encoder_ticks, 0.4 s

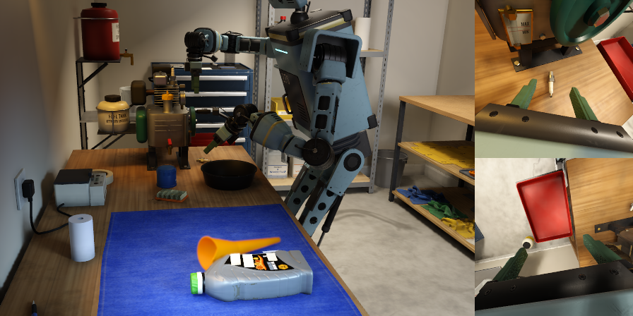R joints 109 56 -84 112 -88 95 -124, 451 -277 1019, 0 0 -100, 0 100 0, 110. L joints 27 27 -34 126 25 -70 14, 426 83 851, 52 -47 -72, -58 -81 11, 65. Torso joints 461. Base. Camera 685 1890 1353, -19 -94 -29, -98 19 2
3289,2690,1090,3321,1046,3130,633,110,2359,2350,1656,3479,2332,1256,2211,65,461,0,0,2048

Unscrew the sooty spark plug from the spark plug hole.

3289,2690,1090,3321,1046,3129,633,110,2350,2294,1610,3455,2161,1246,2243,65,461,0,0,2048
